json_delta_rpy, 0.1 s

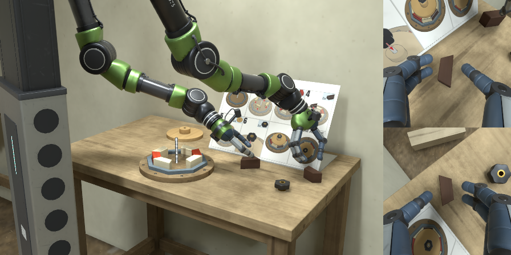R 622 -337 74, -15 -45 -88, -97 22 5, 47, tips 0 -33 145, 12 31 147, -12 31 147. L 517 -160 63, 68 -30 -67, -44 -90 -4, 46, tips 0 32 145, 12 -31 146, -12 -31 146. Base. Camera -436 -1231 600, 54 79 -31, 83 -56 0

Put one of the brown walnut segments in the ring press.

{"left": {"position": {"x": 1.8, "y": -0.1, "z": -8.3}, "grip": 0.37}}
